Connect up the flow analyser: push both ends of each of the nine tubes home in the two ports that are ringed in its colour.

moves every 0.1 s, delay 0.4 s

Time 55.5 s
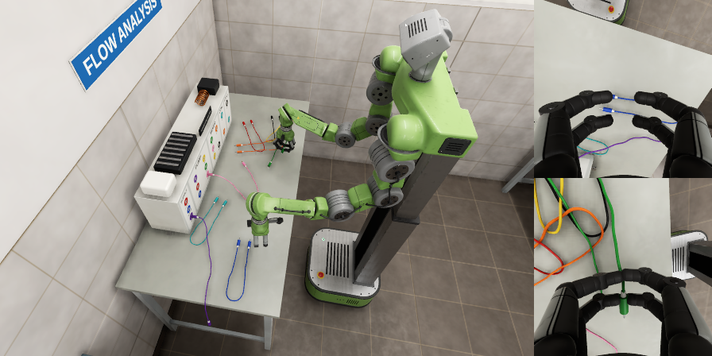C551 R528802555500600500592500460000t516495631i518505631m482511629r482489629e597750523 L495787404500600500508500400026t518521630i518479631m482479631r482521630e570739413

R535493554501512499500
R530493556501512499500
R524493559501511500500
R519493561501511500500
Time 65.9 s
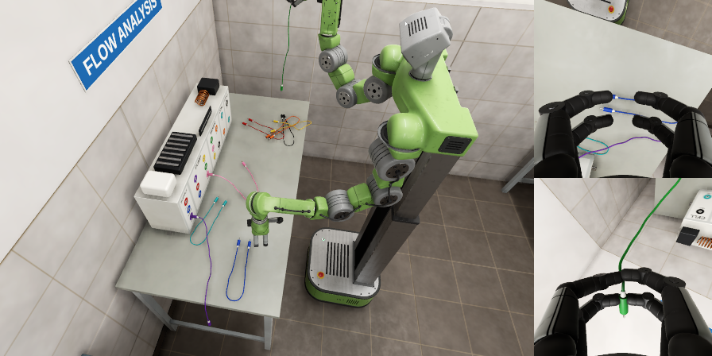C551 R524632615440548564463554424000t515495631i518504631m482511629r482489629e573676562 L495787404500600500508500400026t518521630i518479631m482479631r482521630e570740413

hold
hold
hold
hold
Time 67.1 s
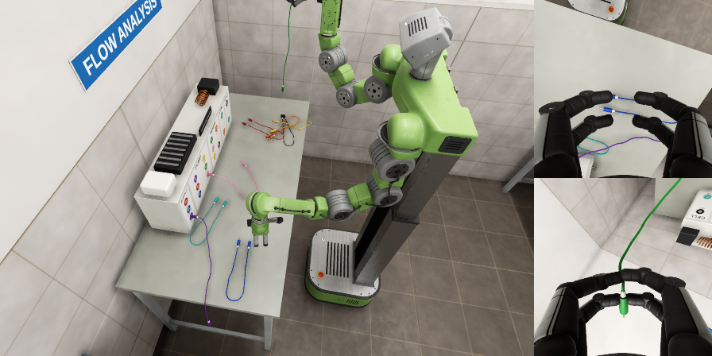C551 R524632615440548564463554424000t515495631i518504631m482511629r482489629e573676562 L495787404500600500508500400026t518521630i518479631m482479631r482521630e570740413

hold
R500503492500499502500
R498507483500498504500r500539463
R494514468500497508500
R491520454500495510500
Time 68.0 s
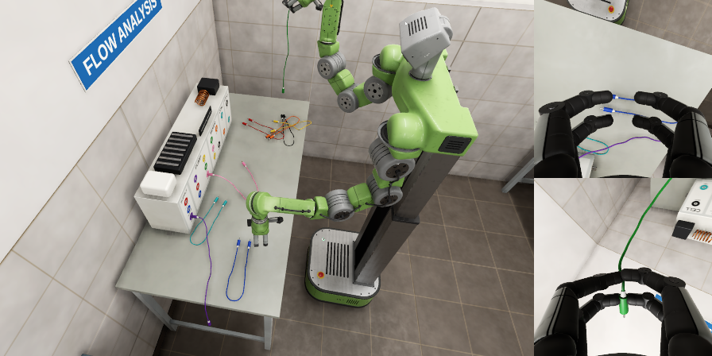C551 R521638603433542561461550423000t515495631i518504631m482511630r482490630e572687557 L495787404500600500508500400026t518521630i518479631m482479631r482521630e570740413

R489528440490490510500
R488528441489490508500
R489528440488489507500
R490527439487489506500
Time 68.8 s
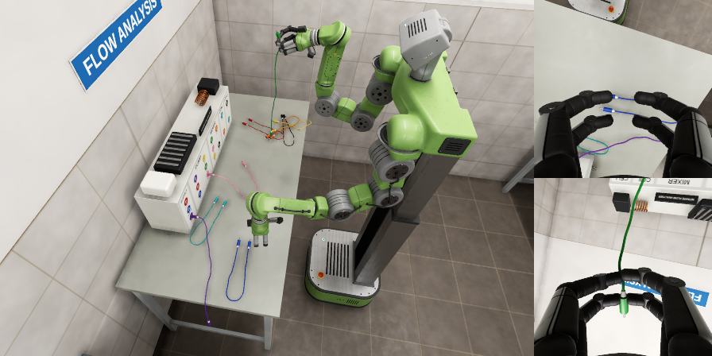C551 R511660553411530534471519406000t515494632i518504631m482511630r482490630e570717531 L495787404500600500508500400026t518521630i518479631m482479631r482521630e570739413

R489525441485489496500
R494526441485490496500
R502528443486490496500
R508533446487491495500
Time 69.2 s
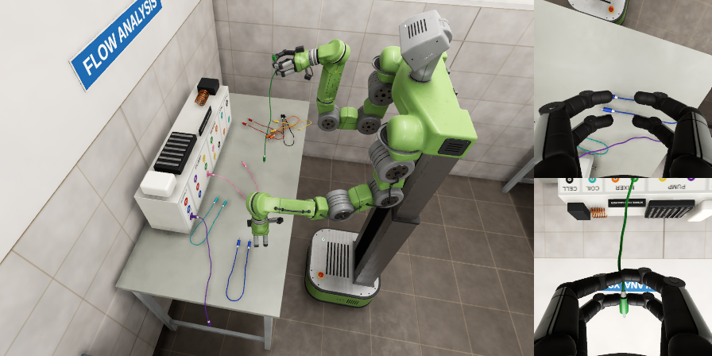C551 R507671528407535513485498401000t515494632i518504631m482511630r482490630e571725519 L495787404500600500508500400026t518521630i518479631m482479631r482521630e570739413

R508541454490492492500
R505549463492494488500e522522491
R502556475496496485500
R501560484499498484500
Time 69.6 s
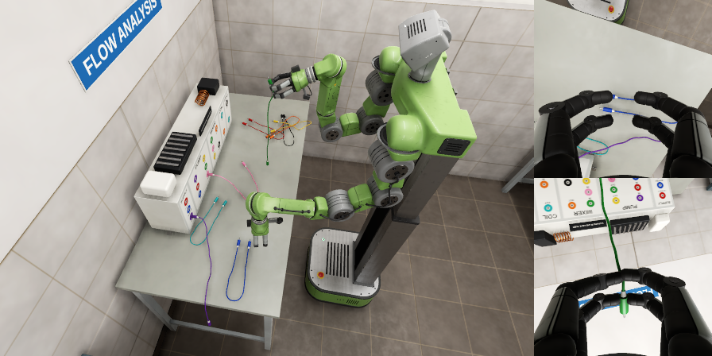C551 R506683503409541494497479402000t515494632i518504631m482511630r482490630e575733509 L495787404500600500508500400026t518521630i518479631m482479631r482521630e570739413

R502562490500498483500
R502562492501499482500
R502562492502499482500
R503561491502499481500
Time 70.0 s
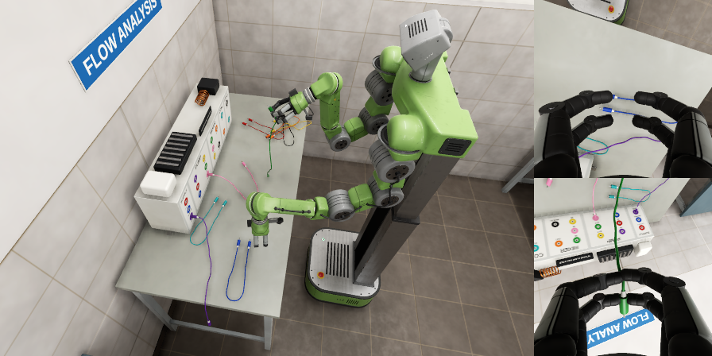C551 R507706491419557485498472404000t515494632i518504631m482511630r482490630e584743506 L495787404500600500508500400026t518521630i518479631m482479631r482521630e570739413

R503560491503499477500
R502558491505500474500
R502557491506500471500
R501555492507500470500
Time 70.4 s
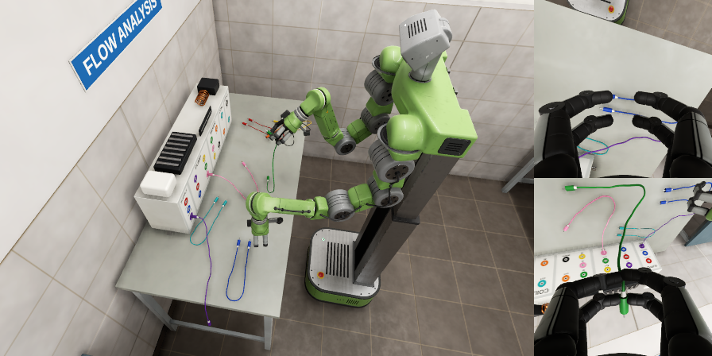C551 R508733487437576486492476403000t515494632i518504631m482511630r482490630e590748507 L495787404500600500508500400026t518521630i518479631m482479631r482521630e570739413

R501551492507500469500
R501546493507500471500
R502534495505500481500e486477495 Le499501500
R503523498e496492498
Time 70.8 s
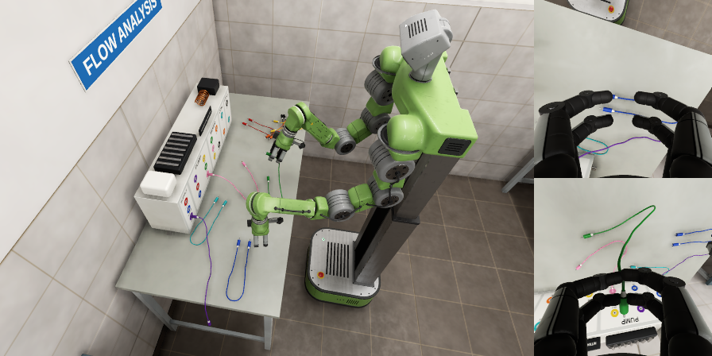C551 R509758483472596493485489402000t515494632i518504631m482511630r482490630e586744505 L495787404500600500508500400026t518521630i518479631m482479631r482521630e570739413

R503512499e501502500
Re500504501
hold
hold
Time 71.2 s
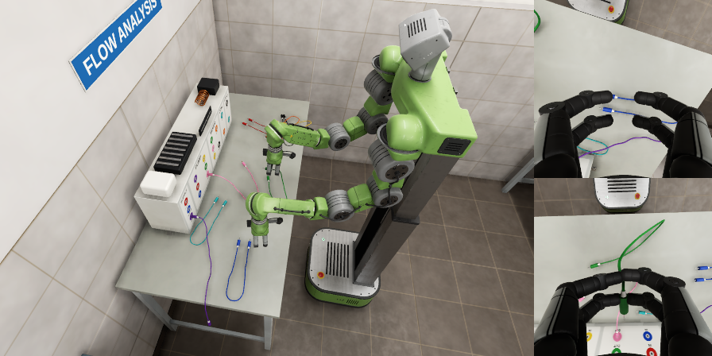C551 R510773481501600501483501401000t515494632i518504631m482511630r482490630e580735502 L495787404500600500508500400026t518521630i518479631m482479631r482521630e570740413

hold
hold
R501499502
R501499503
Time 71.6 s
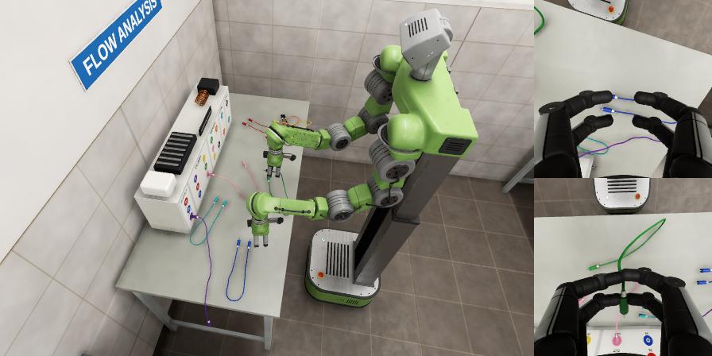C551 R510774481500600500483500401000t515494632i518504631m482511630r482490630e580736502 L495787404500600500508500400026t518521630i518479631m482479631r482521630e570740413

hold
hold
hold
B502500500
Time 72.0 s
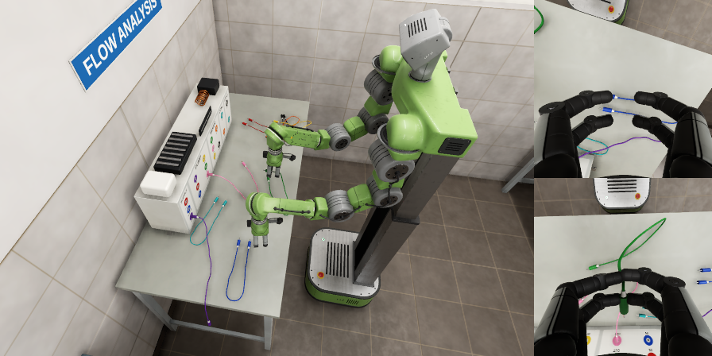C551 R510774481500600500483500401000t515494632i518504631m482511630r482490630e580736502 L495787404500600500508500400026t518521630i518479631m482479631r482521630e570740413

B509501500
B520501500
B532502500
R496502501 B540503500
B547503500
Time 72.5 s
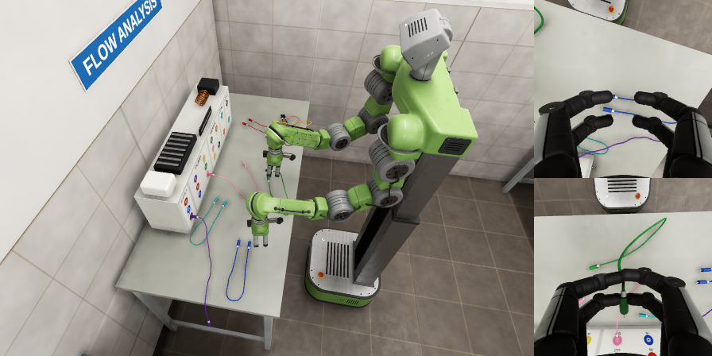C551 R510774482500600500483500401000t515494632i518504631m482511630r482490630e579736503 L495787404500600500508500400026t518521630i518479631m482479631r482521630e569740413

B551503500
B552503500
B551504500
R504498500500500500500 B547503500
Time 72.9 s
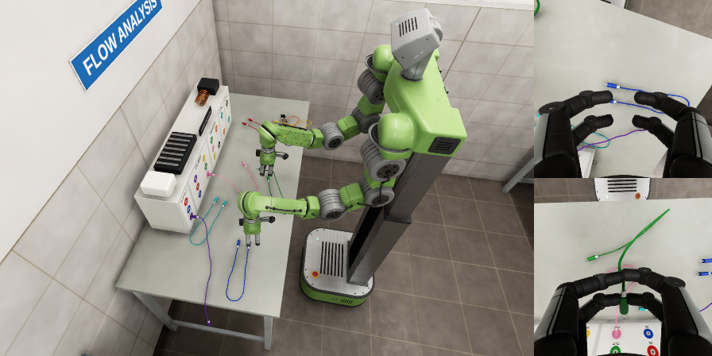C551 R497774483499600500483500401000t515494632i518504631m482511630r482490630e564736504 L482786405500600500508500400026t518521630i518479631m482479631r482521630e553740414

B540503500
B532502500
B523502500
B513501500
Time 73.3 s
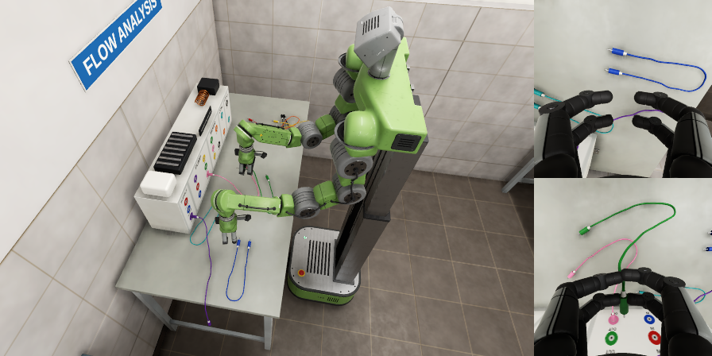C551 R474774485500600500483500401000t515494632i518504631m482511630r482490630e543736506 L459787408500600500508500400026t518521630i518479631m482479631r482521630e533740416

R504498501
hold
hold
hold
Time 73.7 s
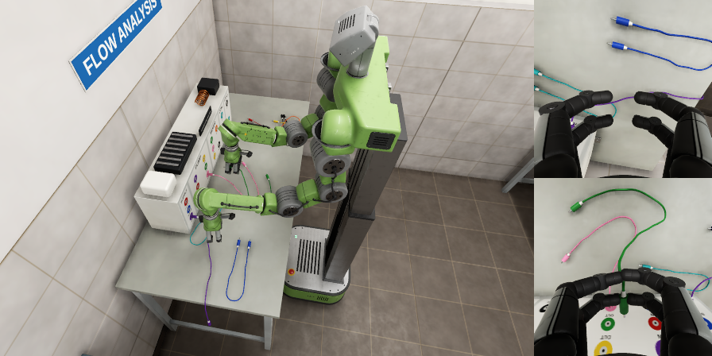C551 R462775486501600500483500401000t515494632i518504631m482511630r482490630e532736507 L447787409500600500508500400026t518521630i518479631m482479631r482521630e523740417

hold
R498501501
hold
hold
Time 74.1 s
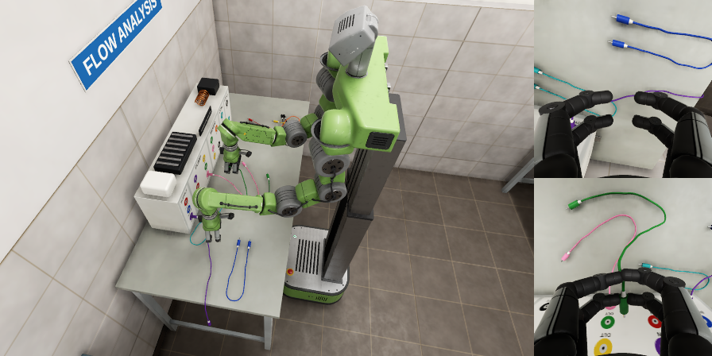C551 R463774486500600500483500401000t515494632i518504631m482511630r482490630e532736507 L448786409500600500508500400026t518521630i518479631m482479631r482521630e522740417

hold
hold
hold
hold
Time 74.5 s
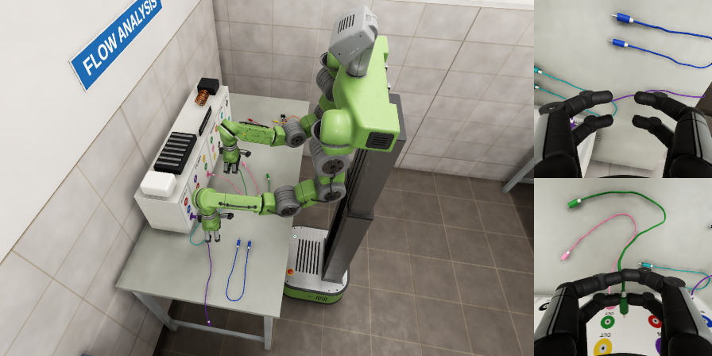C551 R461774486500600500483500401000t515494632i518504631m482511630r482490630e532736507 L446787409500600500508500400026t518521630i518479631m482479631r482521630e522740417

R497504506 L503499500
R492510513500500501500e497503504 L505498500
R485519523500500503500e497506508
R478527530500500504500
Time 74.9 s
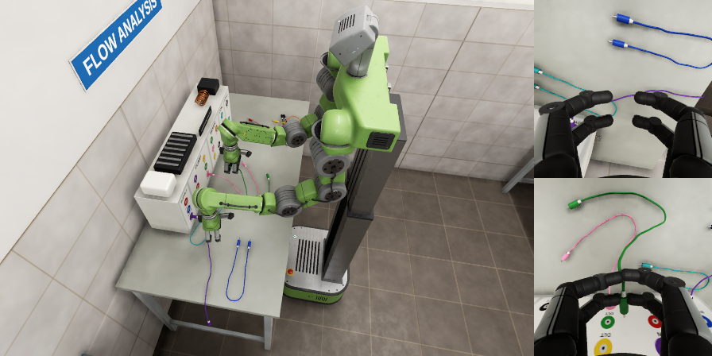C551 R462774486500600500483500401000t515494632i518504631m482511630r482490630e532736507 L447787409500600500508500400026t518521630i518479631m482479631r482521630e522740417

R472533530500500504500
R468533524
R474526515500500502500 L500500500
R483516507
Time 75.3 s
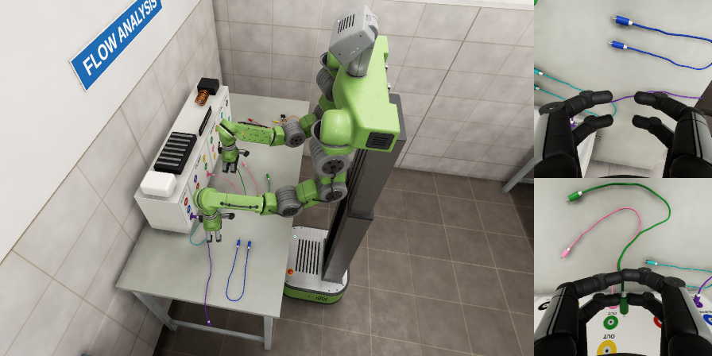C551 R457780492498600501483500401000t515494632i518504631m482511630r482490630e530739510 L448787408500600500508500400026t518521630i518479631m482479631r482521630e523740417

R493507503
R499501501
hold
hold
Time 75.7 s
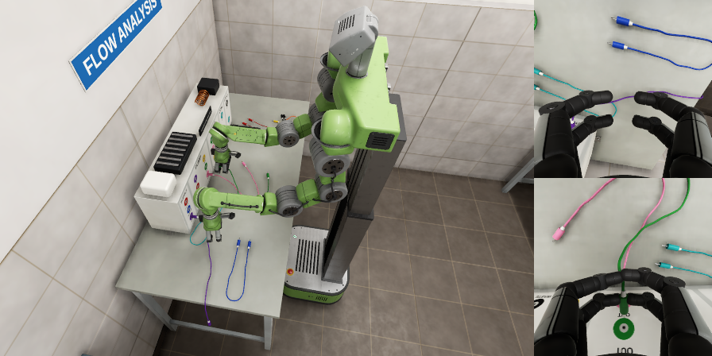C551 R445792501496600500483500401000t515494632i518504631m482511630r482490630e523740512 L448787409500600500508500400026t518521630i518479631m482479631r482521630e523740417

hold
hold
R495498501500499500500
R489496502500499499500
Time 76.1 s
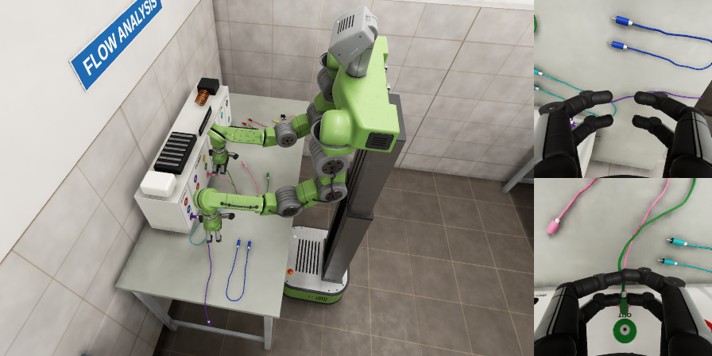C551 R444793501495600501483500401000t515494632i518504631m482511630r482490630e523740512 L448787408500600500508500400026t518521630i518479631m482479631r482521630e523740417

R487496503
R490498503
R493499502
R495499501
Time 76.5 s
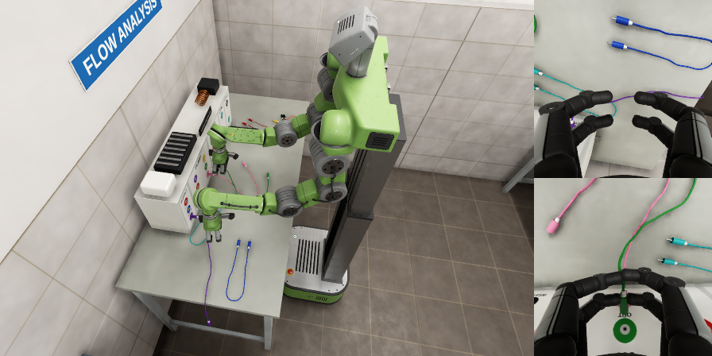C551 R443793501495600501484500401000t515494632i518504631m482511630r482490630e521739512 L448787409500600500508500400026t518521630i518479631m482479631r482521630e523740417

R496499502500500501500
R496498502500500503500
R494497502501500505500
R492496502501500507500
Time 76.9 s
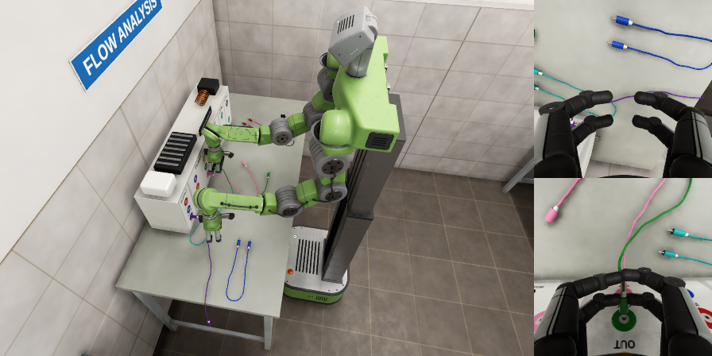C551 R438793502496600501484500401000t515494632i518504631m482511630r482490630e517737512 L448787408500600500508500400026t518521630i518479631m482479631r482521630e523740417

R488496502501500506500
R485495503
R485495503501500503500m500461461r500539461
R485494504t504528470
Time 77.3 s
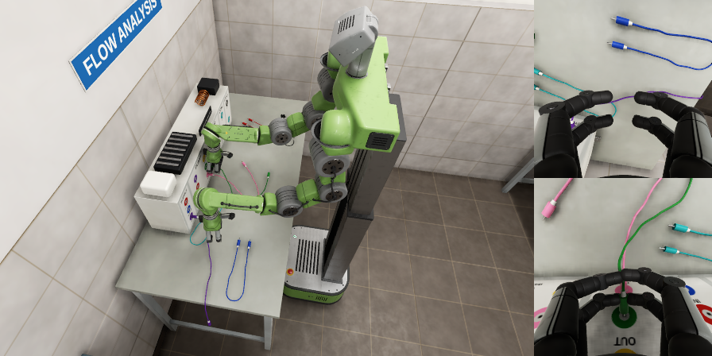C551 R437793502493600501484500401000t515494632i518504631m482511630r482490630e518738512 L448786408500600500508500400026t518521630i518479631m482479631r482521630e523740417

R486494504
R489495503
hold
hold
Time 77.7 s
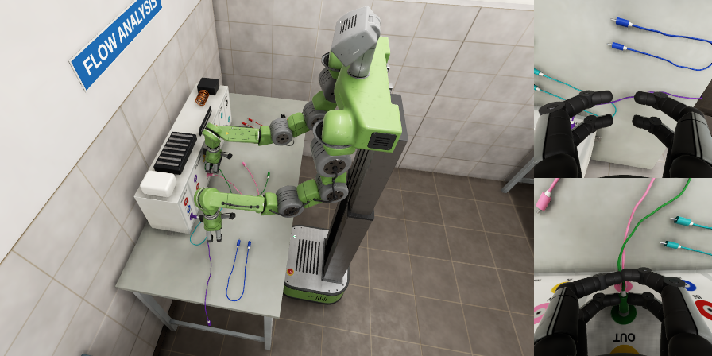C551 R434793503489599502484500401000t515494632i518504631m482511630r482489630e516737511 L449786408500600500508500400026t518521630i518479631m482479631r482521630e523740417

R493496502
R498496502
R501497501500499500500
R504497500499500498500
R504497500
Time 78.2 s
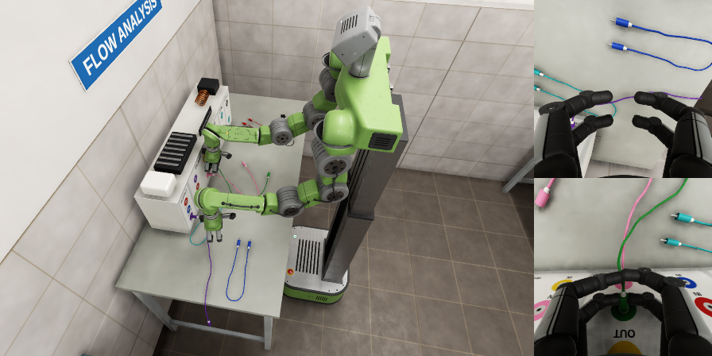C551 R434793503488599502484500401000t515494632i518504631m482511630r482489630e517737511 L449786408500600500508500400026t518521630i518479631m482479631r482521630e523740417

hold
hold
Rt504527474i500464462m500463466r500536466
R502498500500499502500t504514486i500481482m500478484r500522484
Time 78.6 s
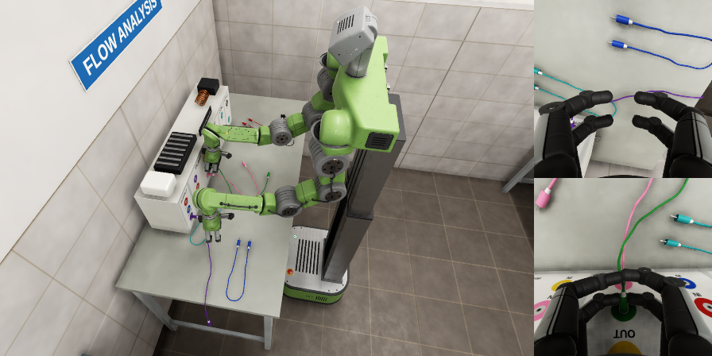C551 R434793503490600501484500401000t515494632i518504631m482511630r482490630e517738512 L447787409500600500508500400026t518521630i518479631m482479631r482521630e523740417

Rt503496497i500506496m500500497r500499497
R502497500t503484502i500501497m500495499r500505499
R505492500t501477508i500483490m500485492r500514493
R509486500t501497501i500473485m500467483r500532483
